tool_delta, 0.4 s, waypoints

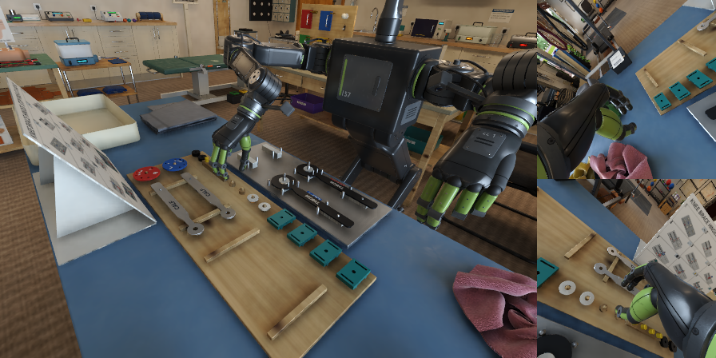R -75 356 580, -2 100 -1, -75 -2 -66, 39, tips 15 20 124, 24 74 126, 6 74 126, -10 40 66, -21 39 60. L 269 259 318, 1 100 -1, 75 0 66, 24, tips 15 -27 125, 24 -67 125, 6 -67 125, -10 -40 66, -21 -39 60. Base. Camera 440, 2 55 84, 100 -4 0

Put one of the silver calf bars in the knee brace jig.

R464641523499500500501t500500501i500500500m500500500r500500500l500500500 L500500500500500500501t500501500i500500499m500500500r500501500l501500500 B500500500
